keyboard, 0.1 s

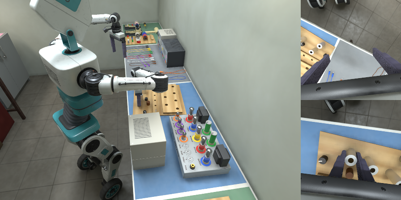R -94 876 1015, 0 100 1, -12 -1 99, 29. L -248 634 1326, 0 100 0, -69 0 72, 128. Base. Camera 916, -1 64 77, 100 1 0

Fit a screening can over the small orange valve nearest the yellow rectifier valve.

R> r11 s1 x29
